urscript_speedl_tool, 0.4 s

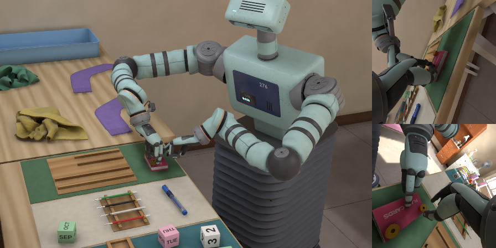R -73 821 1429, -1 100 0, 64 1 -77, 15, tips 13 20 105, 13 60 106, 5 36 62. L -7 853 1457, -27 93 -23, 96 26 -8, 0, tips 28 -65 79, 25 -90 103, 5 -34 53. Base. Camera 868, 2 44 90, 100 -4 0

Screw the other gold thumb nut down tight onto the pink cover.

speedl(in_tool([0.015, -0.023, 0.006, -0.03, 0.01, -0.14]), a=5) # right
rq_move(207) # right
set_thumb([0.000, 0.000, 0.000]) # right
set_index([0.000, 0.000, 0.000]) # right
set_middle([0.000, 0.000, 0.000]) # right
speedl(in_tool([0.003, 0.002, -0.037, 0.00, 0.00, 0.00]), a=5) # left
rq_move(255) # left
set_thumb([0.000, 0.000, 0.000]) # left
set_index([0.000, -0.005, 0.000]) # left
set_middle([0.000, 0.000, 0.000]) # left
set_base([0.000, 0.000, 0.000])
